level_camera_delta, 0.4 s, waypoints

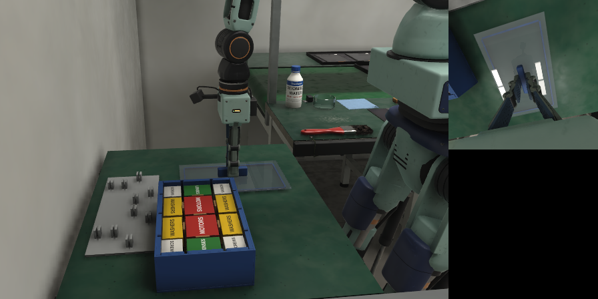R 20 424 905, 0 100 1, -12 -1 99, 13. Camera 1217, 0 39 92, 100 0 0

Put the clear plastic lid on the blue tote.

R497434486500497500487
